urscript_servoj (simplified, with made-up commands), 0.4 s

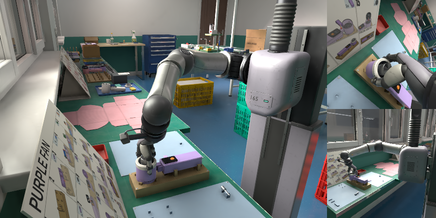R joints 101 10 62 58 102 96 -30, 569 -73 70, 5 20 -98, -29 -93 -21, 52, tips 13 16 104, 21 80 104, 5 81 105, -9 36 47. Torso joints 663. Base. Camera 878 380 448, -59 -73 -35, -78 63 1
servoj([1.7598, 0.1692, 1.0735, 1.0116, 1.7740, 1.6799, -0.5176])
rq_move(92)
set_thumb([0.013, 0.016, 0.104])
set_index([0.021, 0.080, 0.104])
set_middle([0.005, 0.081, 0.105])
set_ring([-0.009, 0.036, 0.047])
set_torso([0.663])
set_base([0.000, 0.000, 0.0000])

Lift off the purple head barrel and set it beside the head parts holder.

servoj([1.7645, 0.1752, 1.0850, 1.0265, 1.7798, 1.6593, -0.5104])
rq_move(138)
set_thumb([0.015, 0.041, 0.096])
set_index([0.018, 0.053, 0.103])
set_middle([0.005, 0.055, 0.101])
set_base([0.000, 0.000, -0.0002])
